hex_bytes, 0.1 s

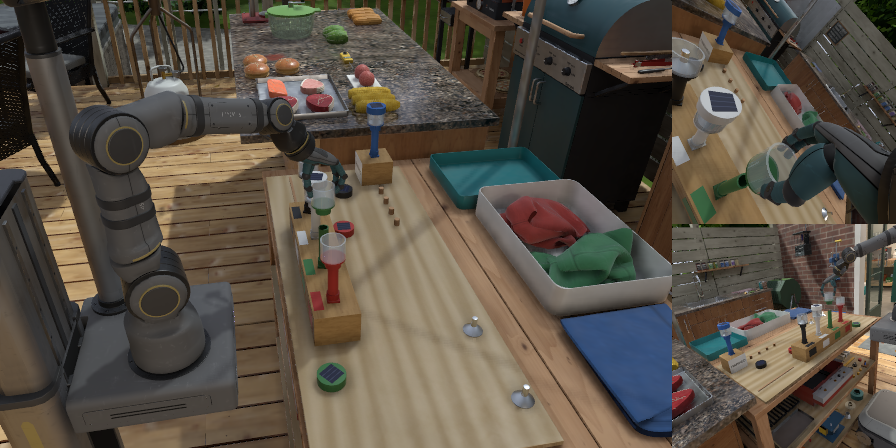R -27 580 1011, 0 100 -1, 90 0 43, 44, tips 12 12 104, 20 69 106, 6 69 105. Base. Camera 872, 0 55 84, 100 0 0

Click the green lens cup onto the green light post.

800800800800800800A3B800800800800800800800800800800800800
